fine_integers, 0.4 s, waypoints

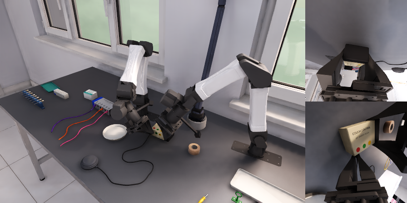R 204 -148 29, 2 64 -77, 1 77 64, 8. L 168 -71 21, -3 -54 -84, 100 -5 0, 60. Camera 857 264 663, -73 -45 -51, -52 85 -1
20430,-14816,2949,303,29466,10598,761,16814,-7133,2064,19533,18540,-5678,5974

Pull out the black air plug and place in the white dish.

20728,-15079,3116,73,29366,10229,0,17009,-7450,2097,19317,18544,-5627,4974
